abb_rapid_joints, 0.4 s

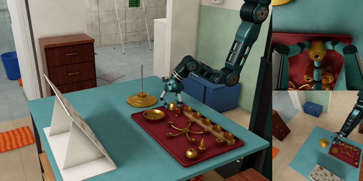R joints -14 12 109 -13 -82 -162, 487 79 23, 0 0 -100, -99 10 0, 41, tips 0 -30 152, 24 14 152, -25 15 151. Torso joints 688. Base. Camera 809 1338 677, -9 -91 -40, -99 11 -1
MoveAbsJ [-14.2,11.7,109.0,-12.7,-82.4,-162.5], vmax, fine, tool0;
g_MoveTo 41.3;
Set_thumb [0.0,-30.2,151.7];
Set_index [23.9,13.8,151.9];
Set_middle [-25.2,14.6,151.4];
Set_torso [688.0];
Set_base [0.0,0.0,0.0];

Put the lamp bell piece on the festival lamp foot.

MoveAbsJ [-14.2,12.2,110.2,-12.8,-84.1,-162.8], vmax, fine, tool0;
g_MoveTo 26.6;
Set_thumb [0.0,-5.0,140.5];
Set_index [-7.4,-4.2,132.7];
Set_middle [5.3,-2.6,134.2];
